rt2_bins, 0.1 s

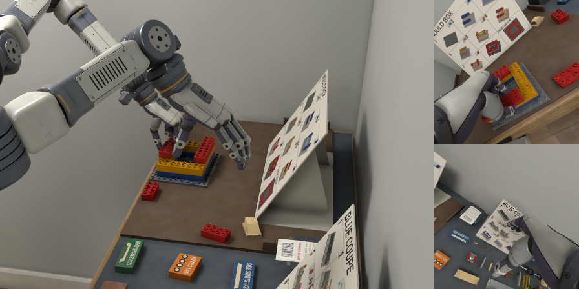R 621 -65 1223, 0 0 -100, 100 0 0, 96, tips 15 -12 123, 21 106 124, 4 106 125, -13 107 122, -28 104 102. L 407 484 939, 1 0 -100, -100 5 -1, 15, tips 15 -26 124, 15 -67 125, 6 -45 63, -10 -43 56, -22 -42 51. Base. Camera 788 -1029 1742, -14 88 -45, 99 17 2

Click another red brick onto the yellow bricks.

0 128 128 128 128 128 128 0 128 128 128 128 128 128 128 128 128 128 128 128 128 128 128 130 128 128 128 128 128 255 128 128 128 128 128 128 128 128 128 128 128 128 128 128 128 128 128 128
